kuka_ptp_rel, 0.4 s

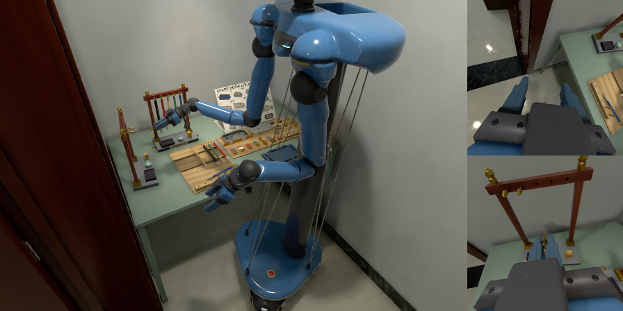R joints 29 2 101 50 -52 -55, 603 -356 1075, 91 18 -36, 20 -98 3, 11. L joints 16 -21 135 24 -79 -24, 421 222 1063, 62 -23 -75, -23 -97 11, 62. Torso joints 822. Base. Camera 490 962 1851, -17 -77 -61, -97 23 -1

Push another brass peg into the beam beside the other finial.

R: PTP_REL {A1 1.08, A2 8.57, A3 -14.79, A4 24.20, A5 9.98, A6 -19.17}
R: GRIP(0.3)
L: GRIP(61.3)
